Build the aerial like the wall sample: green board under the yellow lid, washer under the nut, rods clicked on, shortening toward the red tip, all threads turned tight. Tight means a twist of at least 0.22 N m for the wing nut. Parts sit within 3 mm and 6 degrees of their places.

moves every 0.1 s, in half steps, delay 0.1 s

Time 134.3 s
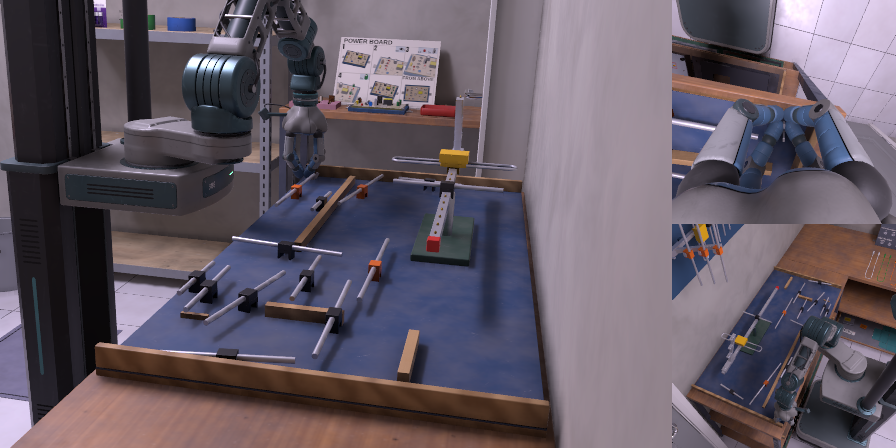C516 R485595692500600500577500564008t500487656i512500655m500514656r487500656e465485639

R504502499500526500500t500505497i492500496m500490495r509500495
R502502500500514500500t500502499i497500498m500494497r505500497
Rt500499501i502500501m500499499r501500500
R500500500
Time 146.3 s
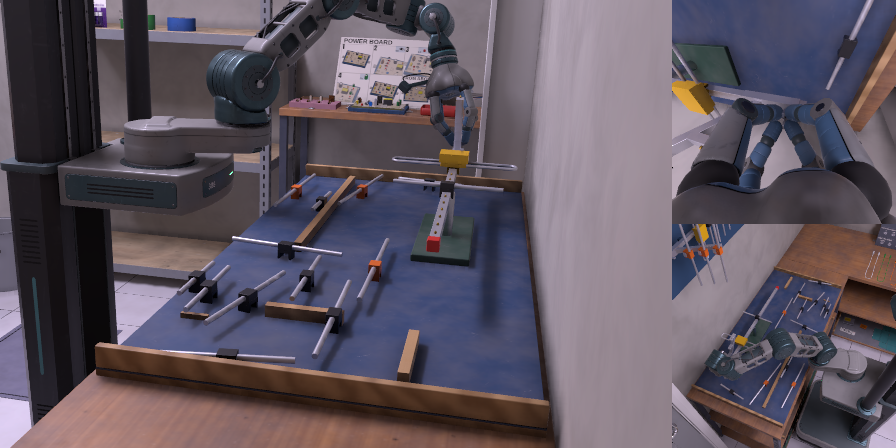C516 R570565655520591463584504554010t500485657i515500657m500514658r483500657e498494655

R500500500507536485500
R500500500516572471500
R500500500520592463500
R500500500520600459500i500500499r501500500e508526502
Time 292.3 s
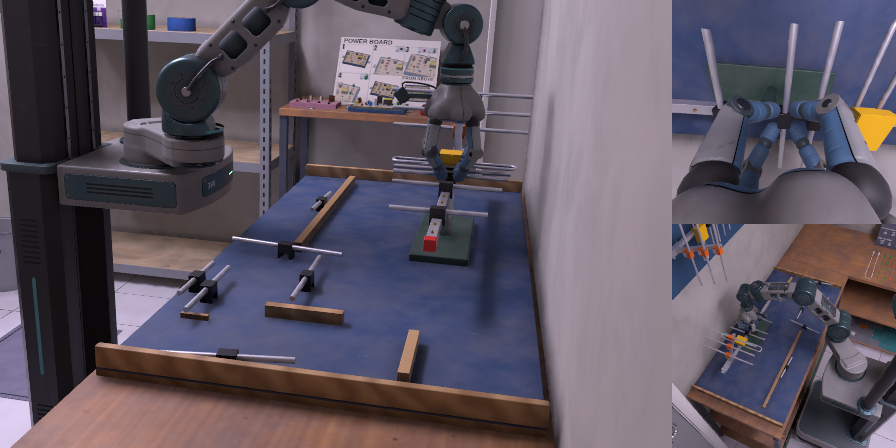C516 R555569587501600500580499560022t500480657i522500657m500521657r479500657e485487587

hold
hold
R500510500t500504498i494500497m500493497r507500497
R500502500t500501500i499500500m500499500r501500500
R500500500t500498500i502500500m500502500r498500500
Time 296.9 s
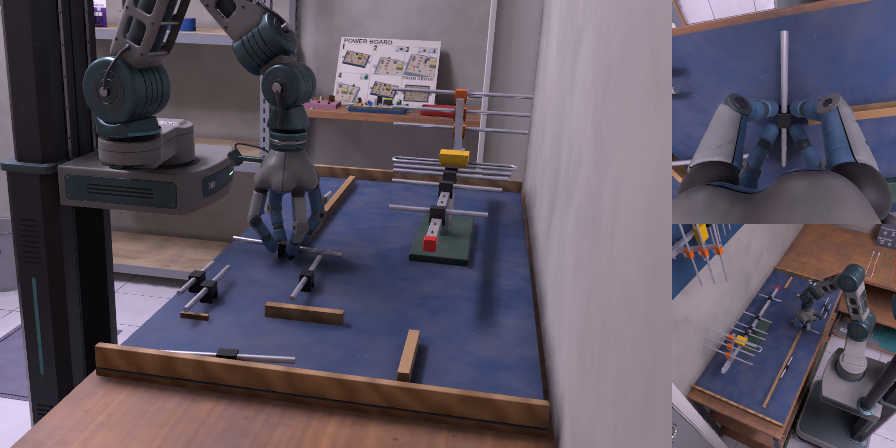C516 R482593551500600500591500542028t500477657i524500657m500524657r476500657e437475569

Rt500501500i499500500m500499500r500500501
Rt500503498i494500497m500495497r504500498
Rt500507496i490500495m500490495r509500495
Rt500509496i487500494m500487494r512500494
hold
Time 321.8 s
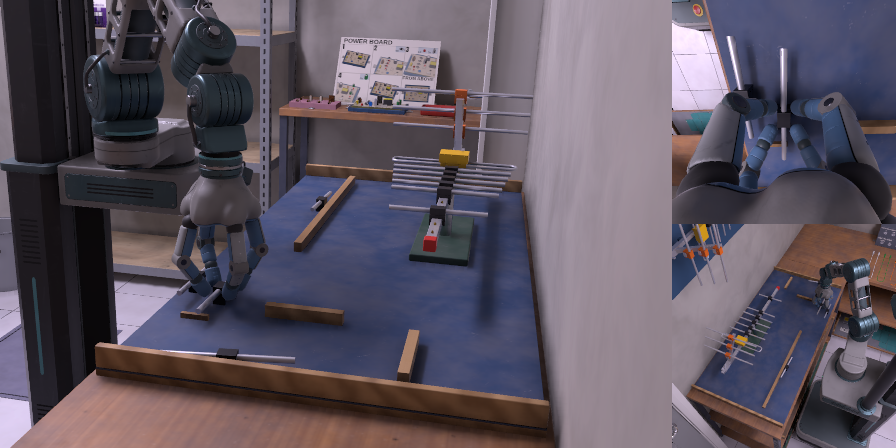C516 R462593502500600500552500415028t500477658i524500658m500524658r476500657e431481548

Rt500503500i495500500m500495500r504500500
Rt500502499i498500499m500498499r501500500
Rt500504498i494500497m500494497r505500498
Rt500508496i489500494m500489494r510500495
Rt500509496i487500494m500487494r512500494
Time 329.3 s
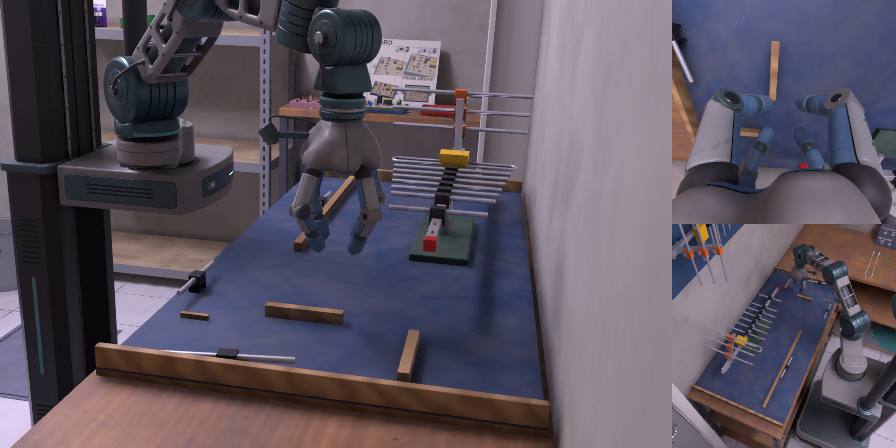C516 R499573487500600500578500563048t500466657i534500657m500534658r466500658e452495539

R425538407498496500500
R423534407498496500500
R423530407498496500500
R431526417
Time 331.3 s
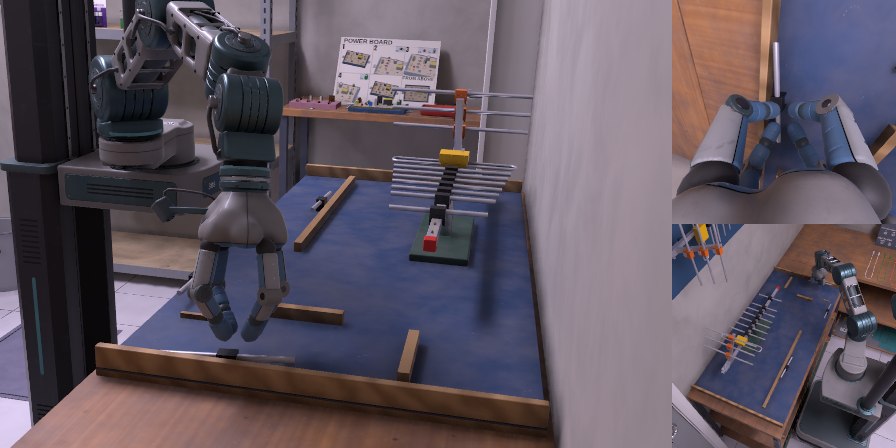C516 R474588454499595469574521563019t500481656i519500655m500518656r482500656e442500533

R509504504475500503500t500499501i502500502m500502502r497500502
R511504504475500501500t500499501i501500501m500501501r499500501
R509508504475500501500t500501500i499500500m500498500r502500500
R509506504475500501500t500499500i500500501m500500501r500500501
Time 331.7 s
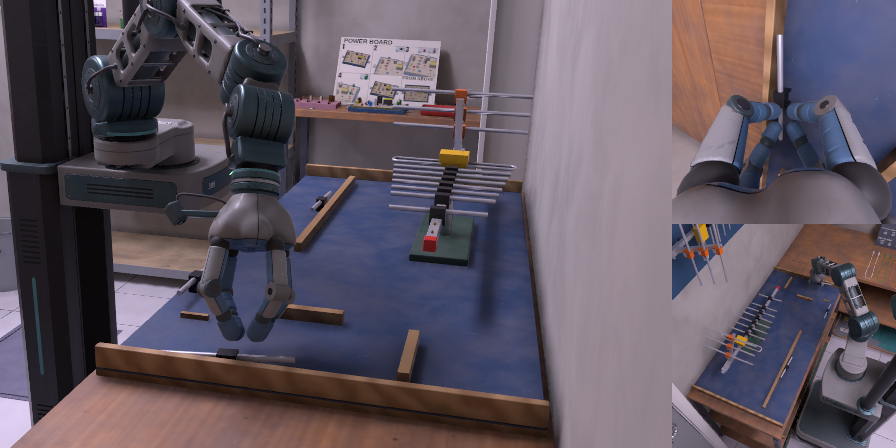C516 R476589454498588452574534558019t500481657i519500656m500518656r482500656e444498538

R510506502477500502500t500502499i497500499m500497499r503500499
R510506502477500502500t500499500i501500500m500501500r499500500
R510508502475500501500t500499501i502500501m500503501r497500501
R509508504475500501500
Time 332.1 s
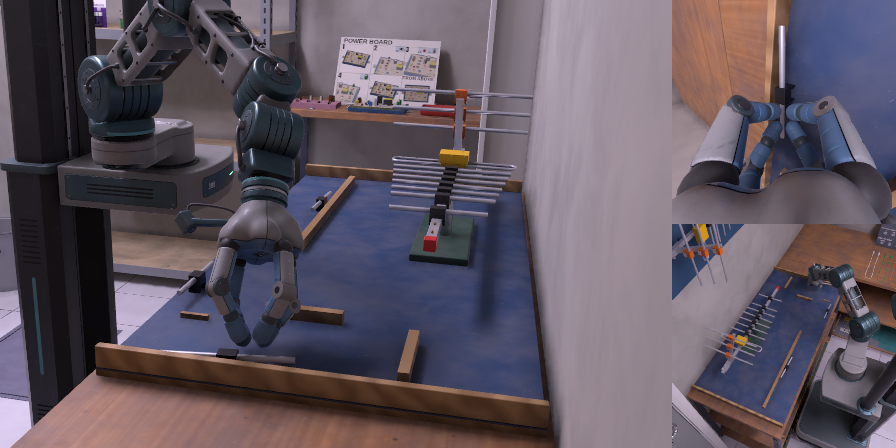C516 R478590454497578438573544552017t500481656i518500656m500517656r483500656e447498542

R508510502477500502500
R504516491485500501500
R502520482
R500516482
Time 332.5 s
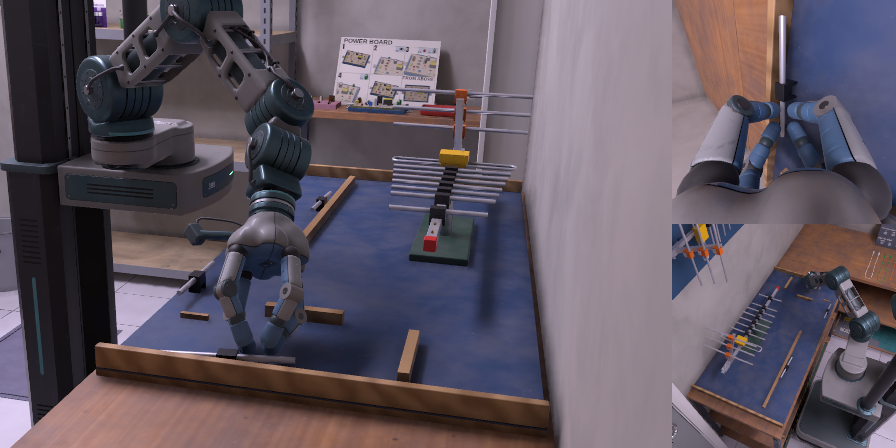C516 R480592453497569428573551546021t500480657i520500657m500520657r480500657e451502542

R500510488
hold
R500502500
Rt500504500i496500500m500496500r504500500
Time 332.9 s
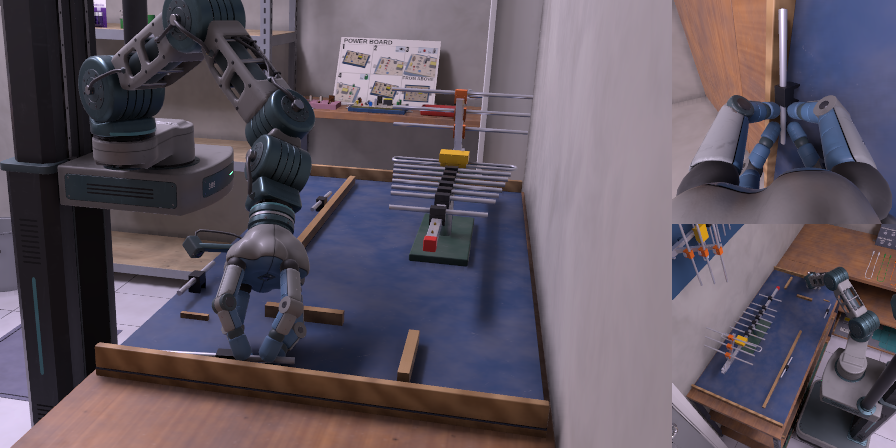C516 R480594450496569428573551545021t500480657i520500657m500520657r480500657e451503540

hold
R500500500t500499500i496500500m500495500r504500500
Rt500498500i495500500m500495500r505500500
Rt500501500i499500500m500499500r501500500
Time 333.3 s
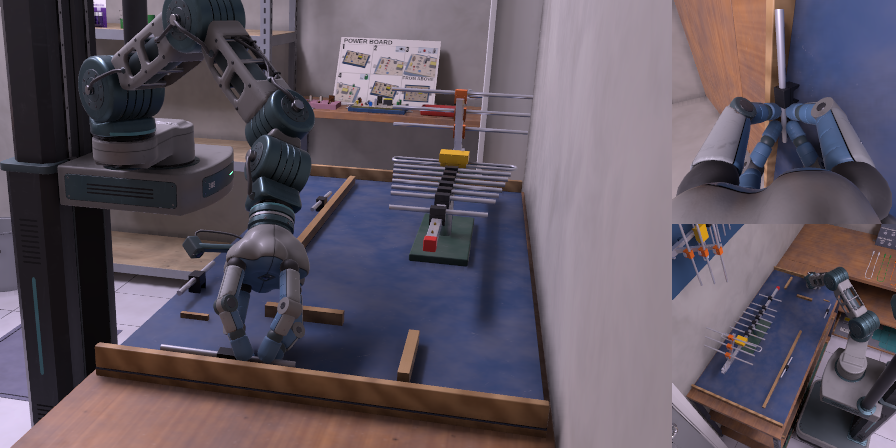C516 R480594451496569428573551546016t500481657i516500657m500516658r483500657e451503540

Rt500505498i496500497m500496497r505500497
Rt500506498i495500497m500496497r505500497
Ri495500497m500495497
Rm500497499
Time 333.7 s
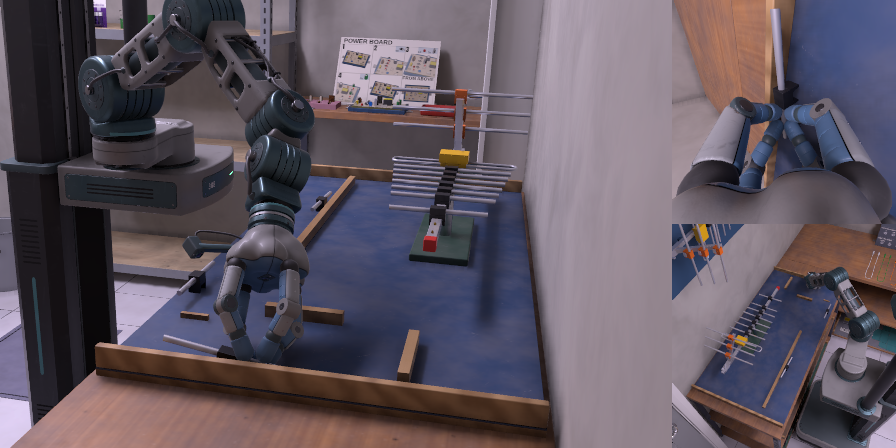C516 R480594451496569428573551546009t500485656i513500656m500512656r488500656e451503540

hold
hold
R500496500
R500494502
R501494506
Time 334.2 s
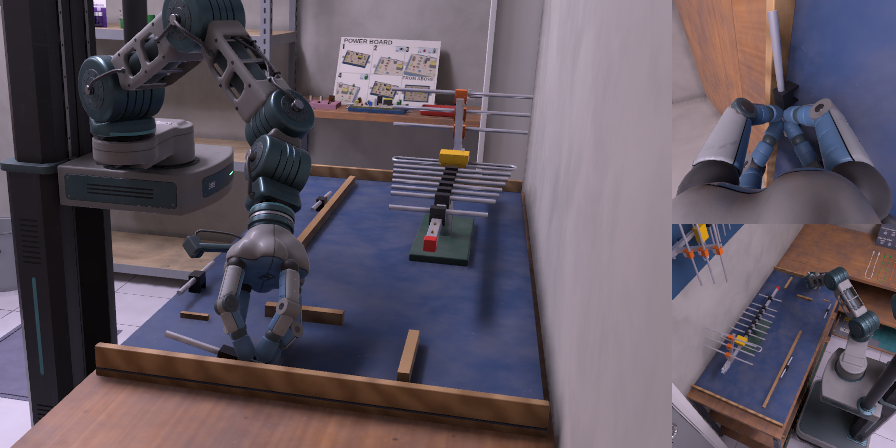C516 R480594451496569428573551546007t500486656i512500655m500512656r488500655e451503540

R502498513i499500500m500499500r501500500
R504500519i498500499m500498499r501500499e500500510
R503502525i499500500m500499500e497502514
R502504523r501500500e502500511
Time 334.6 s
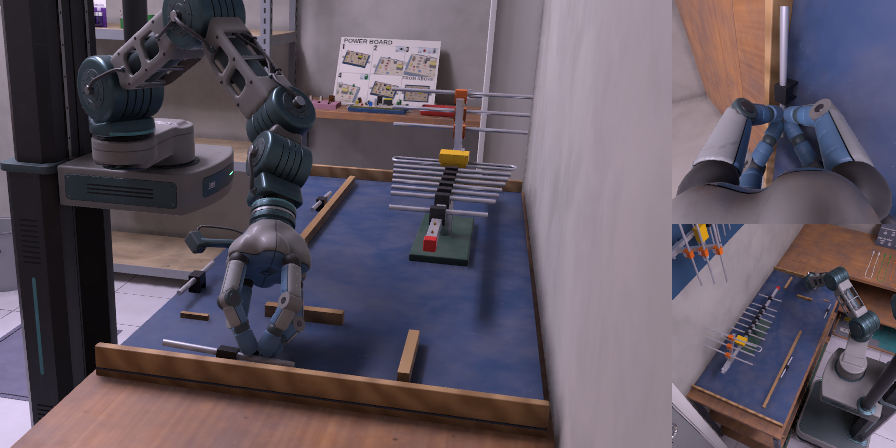C516 R480593454497569428573551546007t500486656i512500655m500512656r488500655e450502543

R503506517
R502506509m500499499
Ri498500499m500498499r502500499
Rt500501502i498500502m500498502r502500502
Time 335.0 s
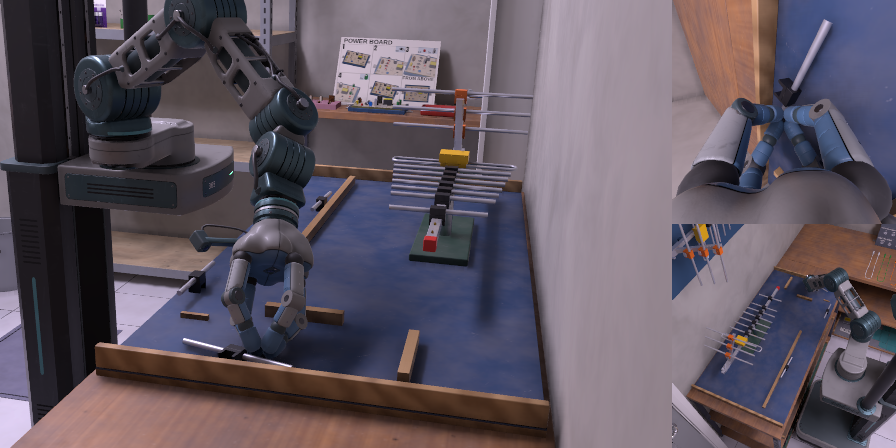C516 R481594457496569428573551546007t500486656i512500656m500512656r488500656e451502544

Rm500498502
Rt500503501i497500501m500496501r503500501
hold
Rt500493499i508500499m500508499r492500499
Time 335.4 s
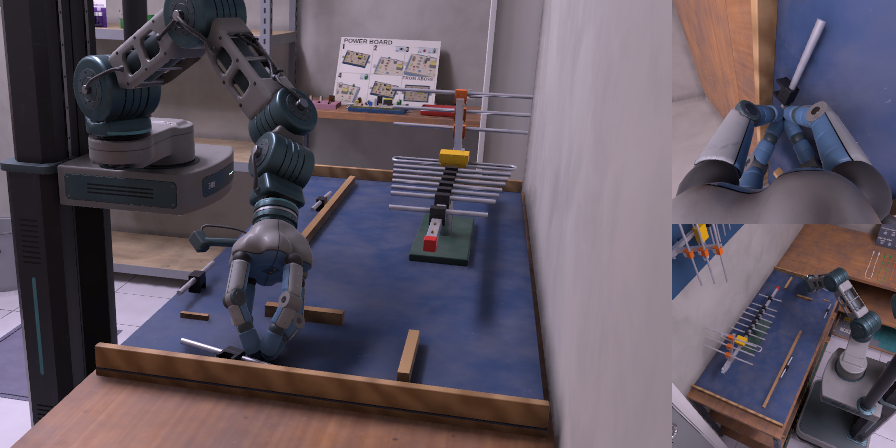C516 R481594457496569428573551546006t500487658i512500658m500512659r489500658e451502544

hold
hold
hold
hold
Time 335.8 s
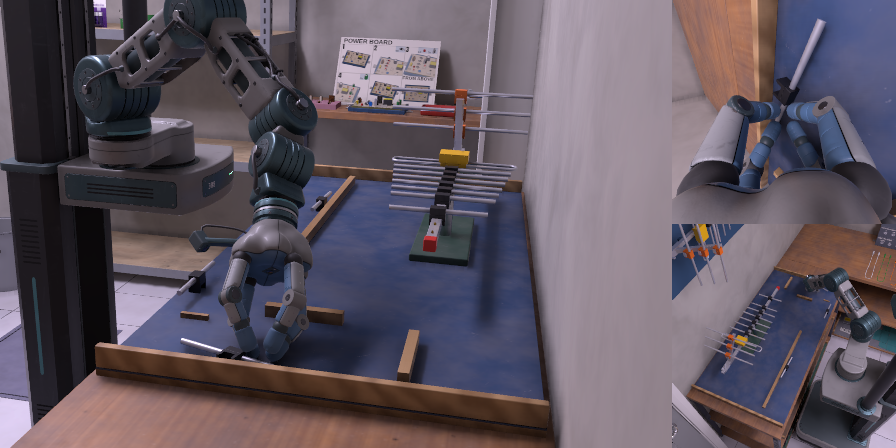C516 R481594457496569428573551546020t500480657i519500657m500519658r481500657e451502544

Rr499500500
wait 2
R500488500t500493500i508500500m500508500r492500500
R500476500504500499500t500487500i514500500m500514500r486500500
R496476499515506495500r488500500
R492484498528510491500
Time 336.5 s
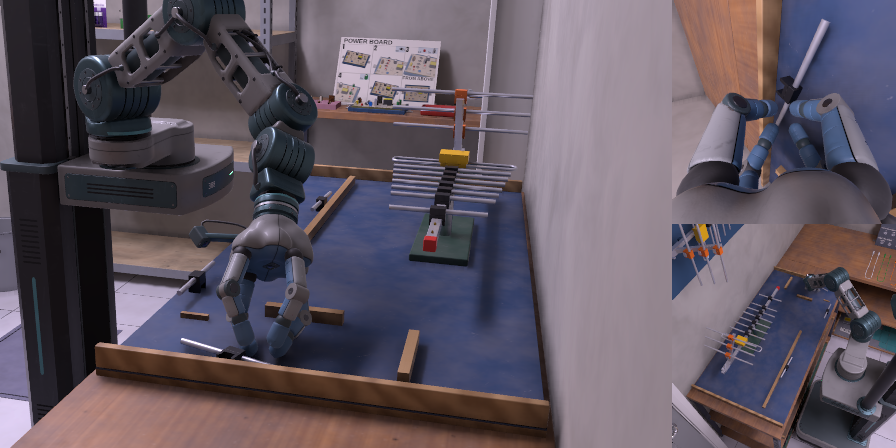C516 R481591457497571430574549546039t500470657i529500657m500529658r471500657e449499544

R491488496535512491500
R489488496537514489500
R489486496541520488500
R486486497546526487500
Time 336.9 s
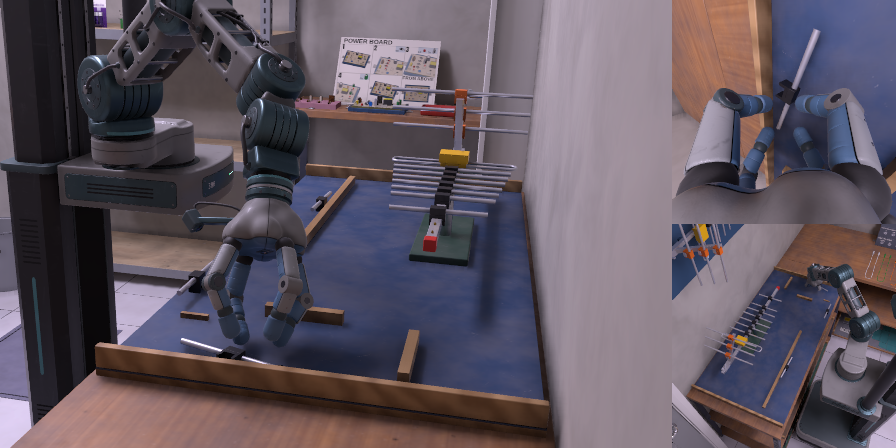C516 R478589457496587450582531548048t500467657i534500657m500533658r467500657e445498539

R486484497547530487500
R484484497547530489500
R486492497542526492500
R488500498536522495500
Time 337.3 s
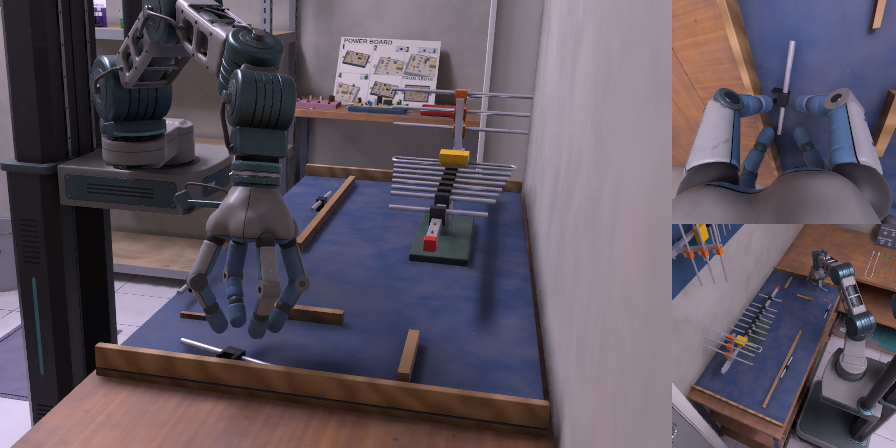C516 R475586457497598482593510536048t500467657i534500657m500533658r467500657e445504529

R492502500521514498500
hold
hold
hold
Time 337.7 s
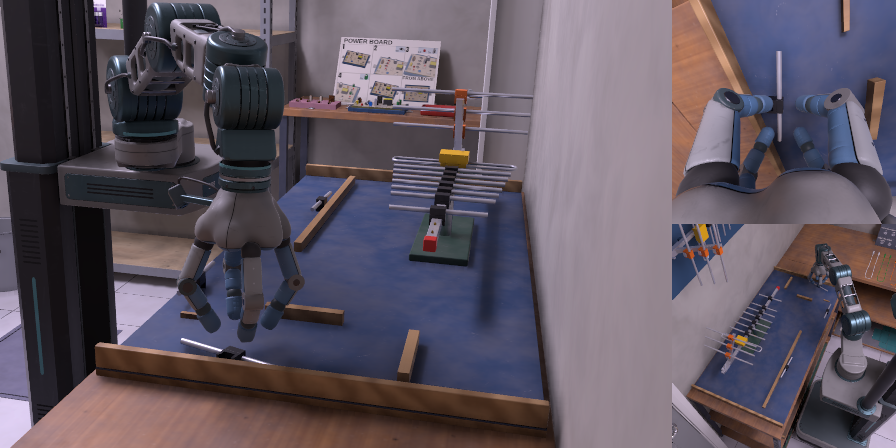C516 R474586457497600495595504530048t500467657i534500657m500533658r467500657e446509525

hold
hold
R500510502502502500500
R498524502
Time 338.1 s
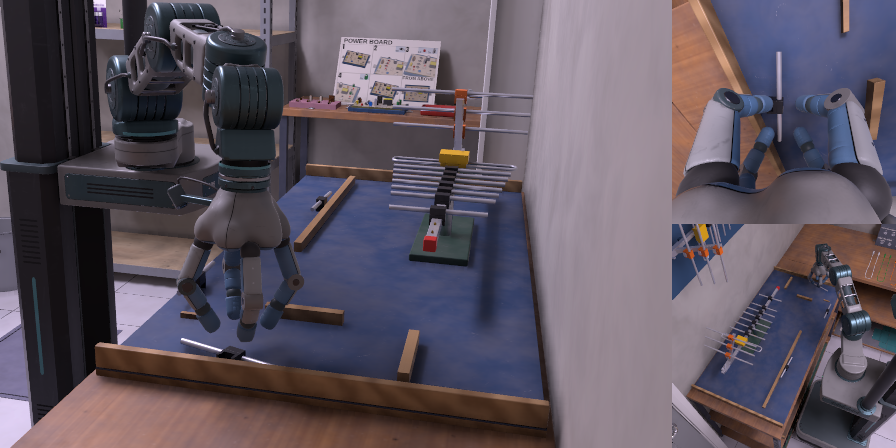C516 R474586457497600495595504529048t500467657i534500657m500533658r467500657e446509525

R500536502
R500540500
R500534500
R500522500m500499500
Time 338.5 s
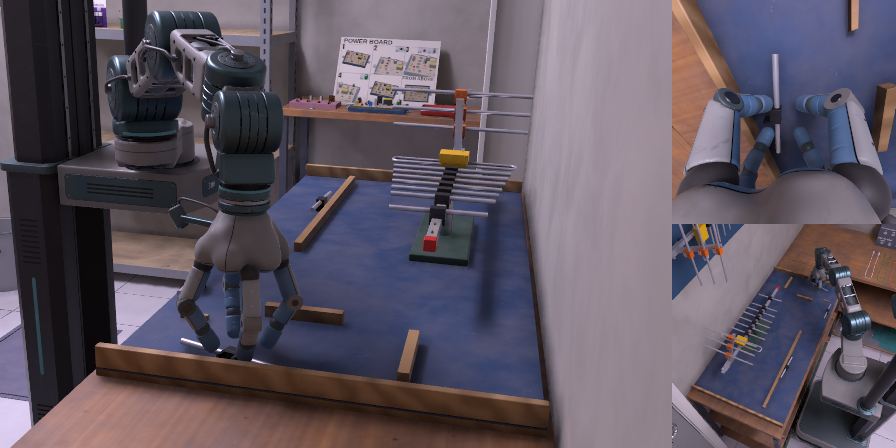C516 R474595458497600496596504529048t500467657i534500657m500533658r467500657e446513524

R498510500t500502499i495500498m500494498r505500498
R498502498t500504500i496500500m500495500r505500500
R497500495m500495500
R499500496t500503501i498500501r503500501
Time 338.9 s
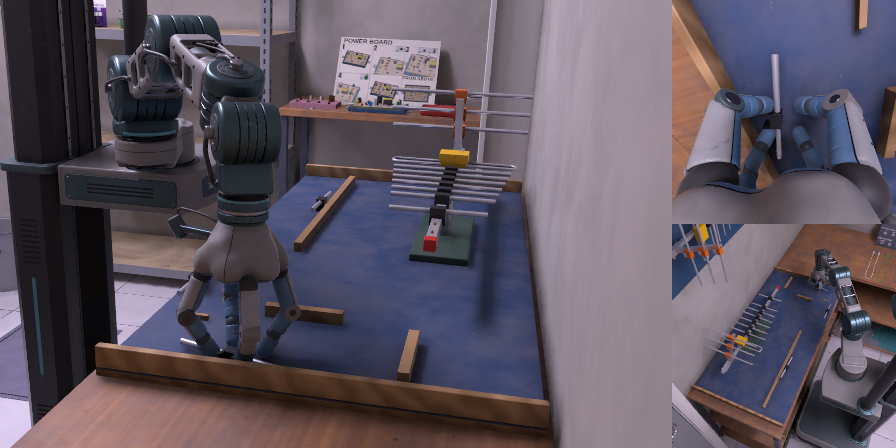C516 R473596457497600496596504529040t500470657i530500657m500529657r471500657e446513524

R498500498t500501500i499500500r501500500
Rt500503499i494500498m500494498r506500498
Rt500506497i490500496m500490496r510500496
Ri490500496m500490495r511500495
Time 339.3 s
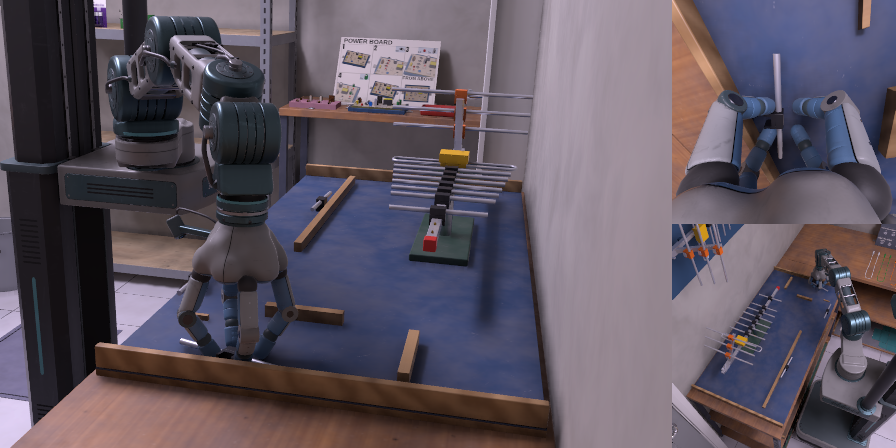C516 R473596457497600496596504529033t500472657i525500656m500523656r473500657e446514523

R500500500t500507498i492500497m500492497r511500496
hold
Rt500507498
hold
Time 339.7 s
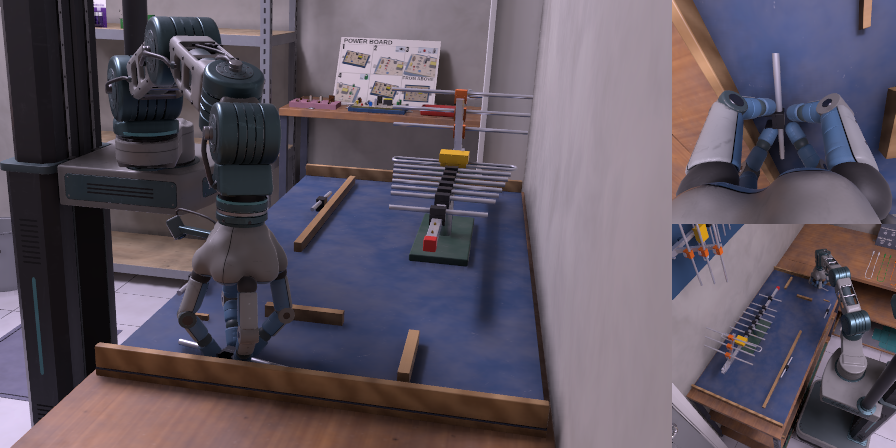C516 R473596457497600496596504529024t500472657i517500653m500516653r474500657e446514523

hold
hold
R500488500
R500476502500502498500e489494502
R504468513
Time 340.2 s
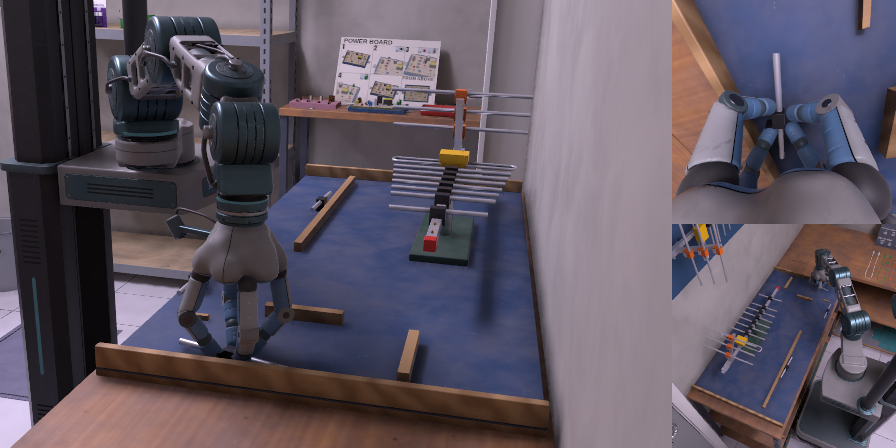C516 R473594457497600496596504529024t500473657i517500653m500515653r474500657e445513524

R506466530500504500500
R519456559500508500500
R526448583500510500500
R529448602500510500500
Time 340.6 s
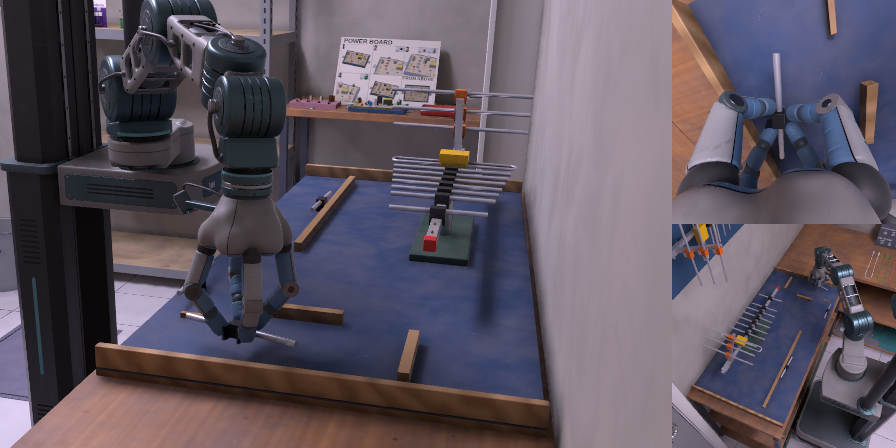C516 R475588463498600496597503525024t500473657i517500653m500515653r474500657e444505528

R532460615502510500500
R535478621502510500500
R536492624502508500500e493456564
R536508624504508501500
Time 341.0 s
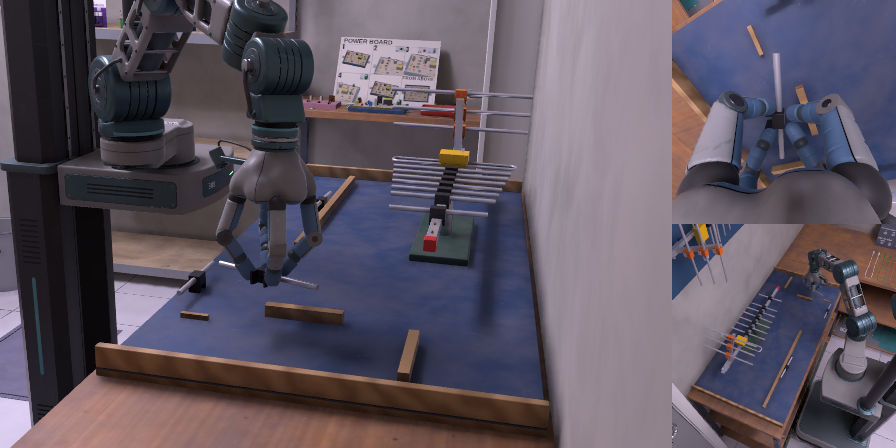C516 R482579486498600495598503518024t500473657i517500653m500515653r474500657e442489543

R534522623504508501500
R537536620502510500500
R536544615502510500500
R529546602502512500500
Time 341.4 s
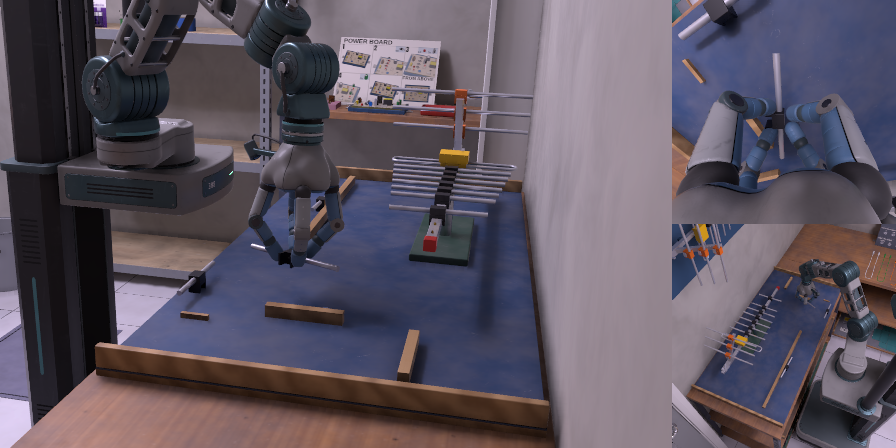C516 R491585515497600496599503510024t500473657i517500653m500515653r474500657e444482557

R524546584502512500500
R515538556502508500500
R508526530502504500500
R502512511
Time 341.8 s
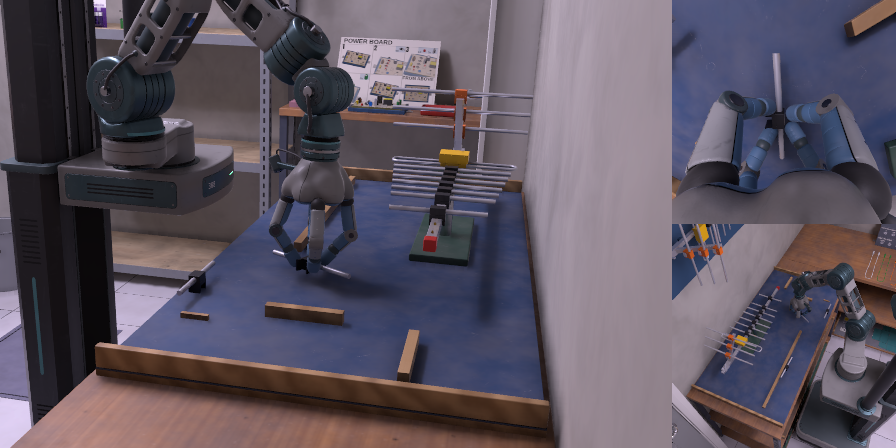C516 R495594531496600496600504503024t500473657i517500653m500515653r474500657e449483560

hold
R500500500
R500500500
Rt500506498i501500501m500501501r508499497
Rt500504498i503500501m500503501r507499497
R500502500500500498500t500504499i504500502m500504502r505499498
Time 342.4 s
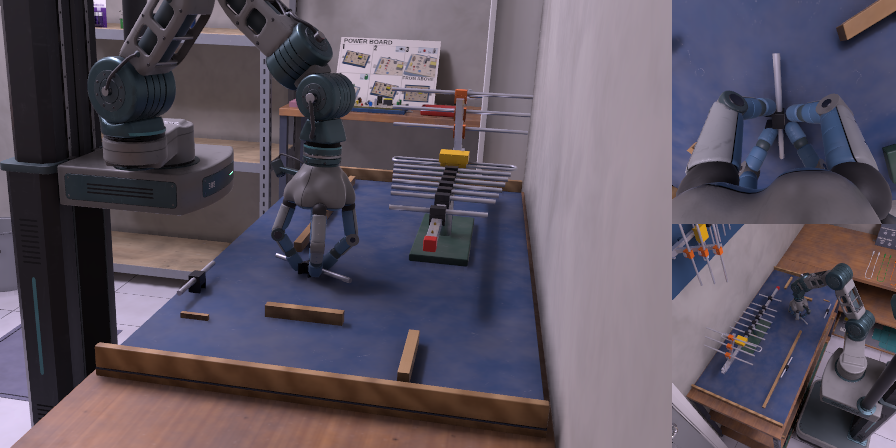C516 R495595532496600497600504503025t500472657i518500653m500516653r474500657e449483560

R496500497510500490500t500503499i504500502m500504502r504499499
R493494495522500480500i504500501m500504501r504499498
R492490490528500473500t500503499i503500501m500503501r504499499
R492492490528500473500t500502499r504499499
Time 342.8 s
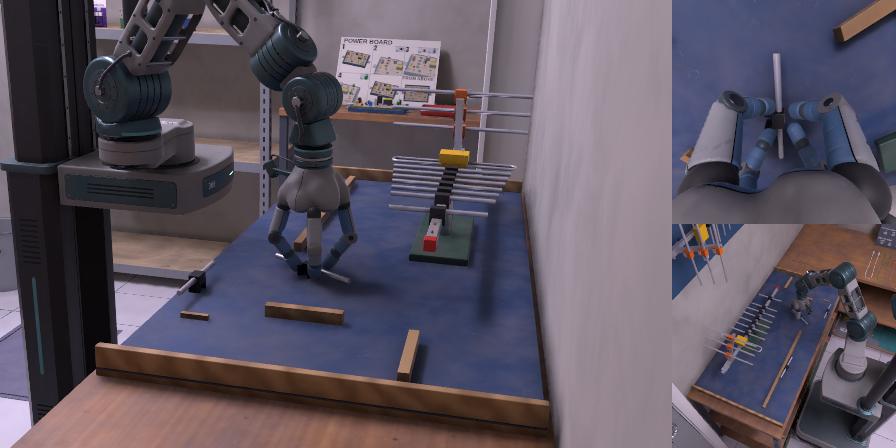C516 R494594531508599509600491503030t500472657i523500655m500521655r473500657e443483555

R492494490528500473500i502500501r504499499e455520452
R492494490530500473500m500501500r504499498
R490494490530500471500r503499498
R492496490530500471500r503499498
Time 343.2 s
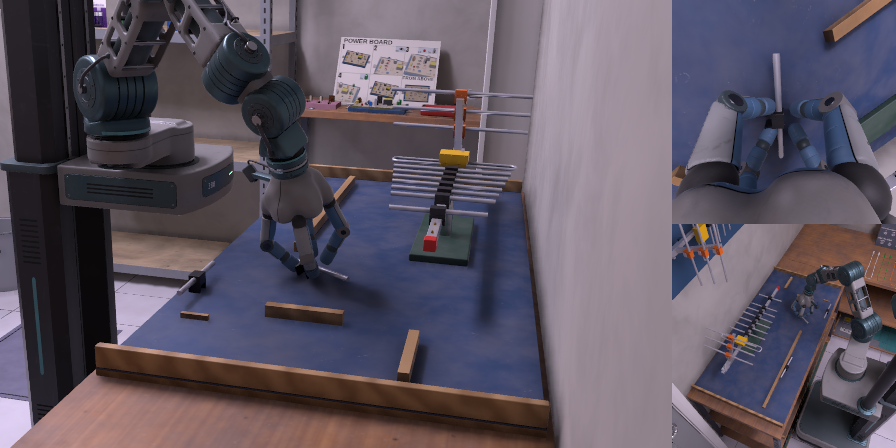C516 R493593530526592529596473499031t500472657i524500656m500522655r473500657e435487545

R490498490528500473500r503499499
R490498490528500473500r503499499
R490500490530500471500r503499499
R490500490530502471500r503499499
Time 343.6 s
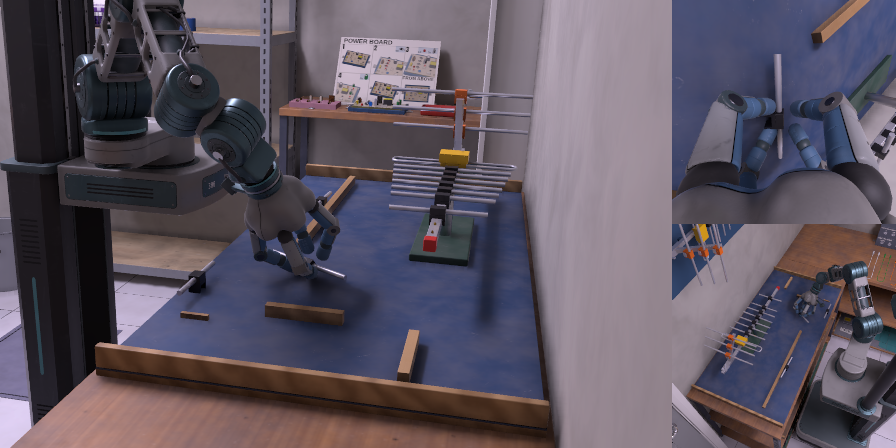C516 R492592528543578546589456492031t500472657i524500656m500522655r472500657e429496533

R490502490528502473500r503499499
R492502490528500473500
R494506491526500475500
R493508493522500480500
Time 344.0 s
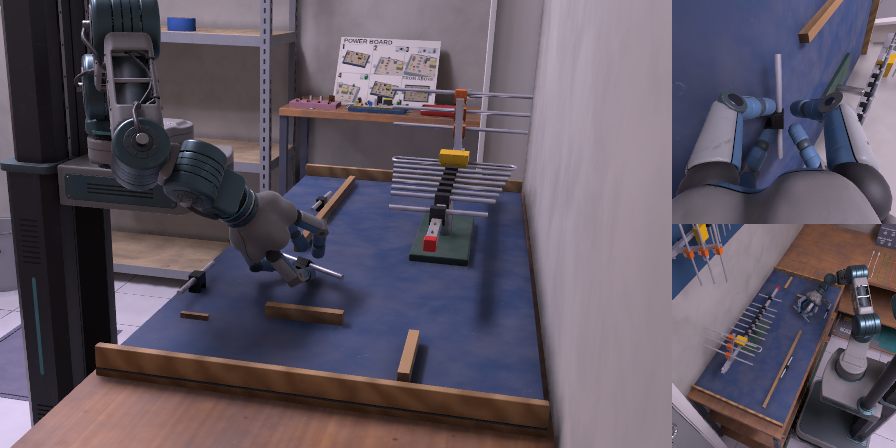C516 R490592527555560558581444482031t500472657i524500656m500522655r472500657e426506524

R495508497515500487500
R496506499507500493500
R496504497503500496500
R495502495t500501500r503499499
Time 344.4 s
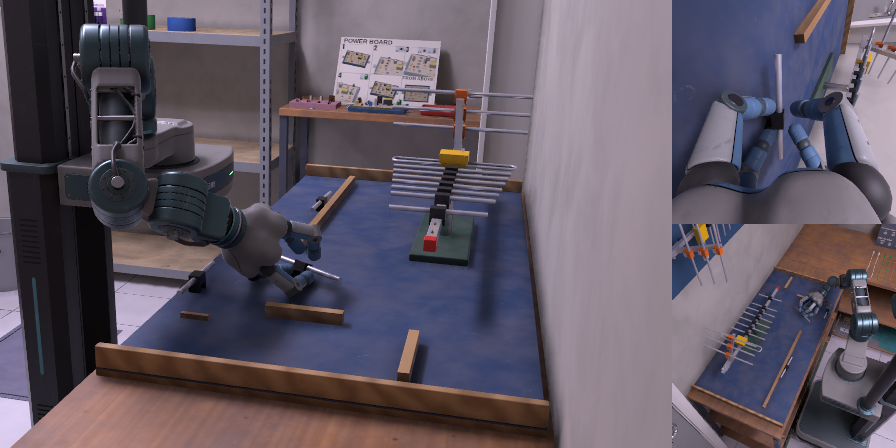C516 R489593526560550563576439477031t500472657i524500656m500522655r472500657e424518518

R495500495r501500500
R495498495t500499500i501500500m500501500r499500500
R495496495t500497500i503500500m500503500r497500500
R493496493i503500500m500503500
